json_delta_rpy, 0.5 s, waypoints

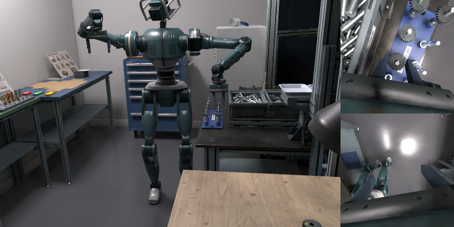R 309 -368 1227, 0 0 -100, 0 -100 0, 110. L 377 347 894, 30 1 -95, 3 -100 0, 41. Base. Camera 2158 184 1410, -95 -7 -30, -6 100 -4

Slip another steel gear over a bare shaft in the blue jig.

{"left": {"position": {"x": 0.3, "y": -0.1, "z": -10.7}, "rotation": {"roll": 0.0, "pitch": 0.1, "yaw": -0.1}, "grip": 0.28}, "base": {"forward": 0.2, "left": -0.2, "turn_left": 0.0}}
